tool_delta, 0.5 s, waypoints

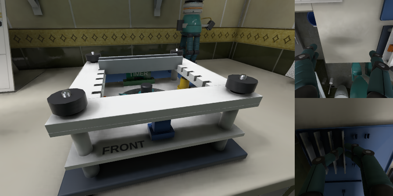R 142 123 500, 1 100 -1, 22 -1 -98, 2, tips 0 -10 146, 12 9 148, -12 9 147. L -306 -7 161, 0 100 0, 99 0 14, 126, tips 0 75 145, 12 -74 147, -12 -74 147. Base. Head -8 29. Camera 896, 0 49 87, 100 0 0

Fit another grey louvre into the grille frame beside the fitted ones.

R499501487500500500498t500511495i500491496m500492497 L500500501500500500500 B500500500 E499500
